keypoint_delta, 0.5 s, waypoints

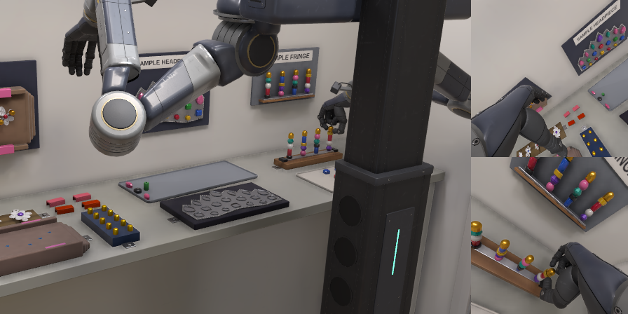R 320 534 1917, -2 100 3, -56 -4 83, 12, tips 17 27 106, 17 66 108, 6 43 74, -10 41 66, -21 39 59. L -284 284 1377, 0 100 0, 57 0 -82, 96, tips 15 12 123, 21 -106 124, 4 -106 125, -13 -107 122, -28 -104 102. Base. Camera 1434, 2 31 95, 100 -6 0

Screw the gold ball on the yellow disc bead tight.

R502498505497501516489501470t501505500i501491500m500500500r500500500l500500501 L500500500 B500500500
